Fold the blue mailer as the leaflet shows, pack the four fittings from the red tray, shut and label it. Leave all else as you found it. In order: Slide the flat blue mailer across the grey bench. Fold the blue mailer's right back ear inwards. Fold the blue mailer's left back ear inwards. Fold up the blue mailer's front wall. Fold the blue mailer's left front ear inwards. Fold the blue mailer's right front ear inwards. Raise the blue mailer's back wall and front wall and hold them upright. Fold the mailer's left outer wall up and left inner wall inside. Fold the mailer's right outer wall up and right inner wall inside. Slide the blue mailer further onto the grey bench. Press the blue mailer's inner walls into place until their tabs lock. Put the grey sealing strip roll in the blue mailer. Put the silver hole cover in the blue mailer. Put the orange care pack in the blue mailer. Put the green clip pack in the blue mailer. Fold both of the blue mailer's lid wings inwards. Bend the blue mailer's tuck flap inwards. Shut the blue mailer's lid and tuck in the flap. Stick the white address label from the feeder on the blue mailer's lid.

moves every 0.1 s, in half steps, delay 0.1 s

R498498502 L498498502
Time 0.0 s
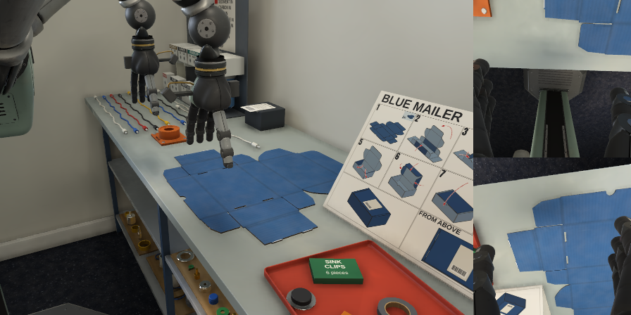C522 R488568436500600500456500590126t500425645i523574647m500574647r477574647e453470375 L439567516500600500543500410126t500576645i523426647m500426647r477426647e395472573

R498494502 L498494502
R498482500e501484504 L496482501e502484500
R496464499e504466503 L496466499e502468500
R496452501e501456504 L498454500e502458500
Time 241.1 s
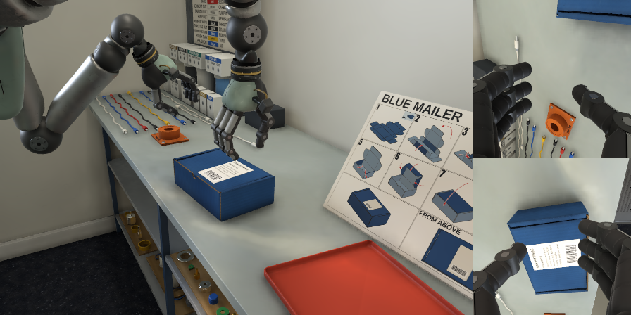C522 R507569441497599511412503452058t500462645i523537647m500537647r477537647e506473364 L464565508546583532432556452045t500532645i523470647m500470647r477469646e374581489

R527470435503508511500
R511486470502504505500e493494474
hold
R498500504
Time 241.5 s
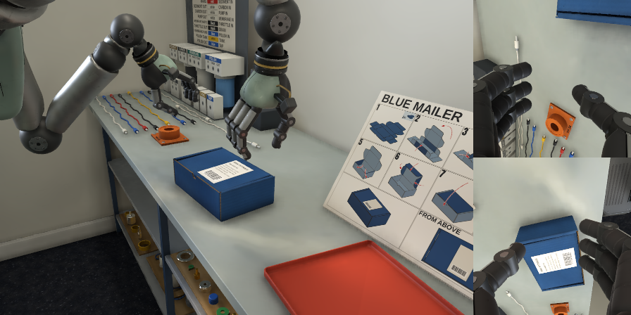C522 R512563427490598515409497458060t500461645i523538647m500538646r477538647e504473348 L464564508546583532432556452045t500532645i523470647m500470647r477469646e374581489

hold
hold
hold
hold
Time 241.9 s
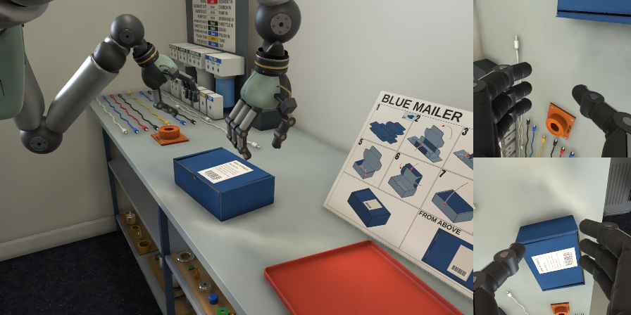C522 R512563428490598515409497458060t500461645i523538647m500538646r477538647e504472348 L464565509546583532432556452045t500532645i523470647m500470647r477469646e374581489

hold
hold
hold
hold
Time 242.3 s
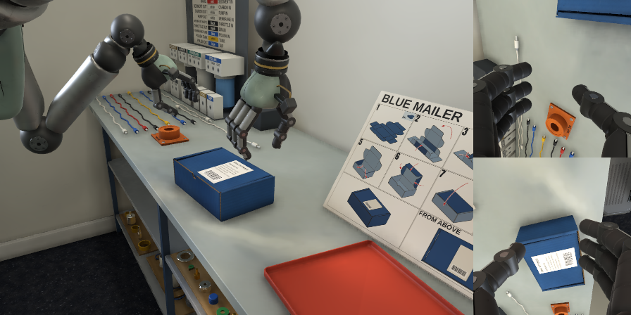C522 R512563428490598515409497458060t500461645i523538647m500538646r477538647e504472348 L464565508546583532432556452045t500532645i523470647m500470647r477469646e374581489

hold
hold
hold
hold
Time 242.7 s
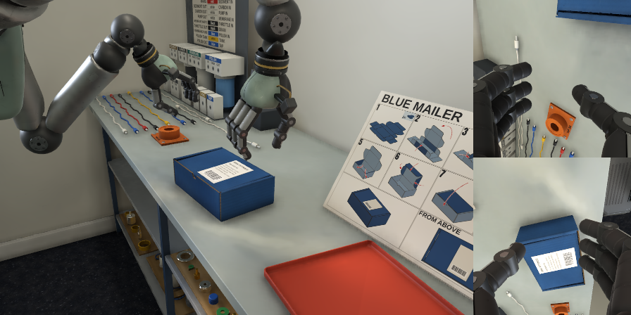C522 R512563428490598515409497458060t500461645i523538647m500538646r477538647e504472348 L464565508546583532432556452045t500532645i523470647m500470647r477469646e374581489

done
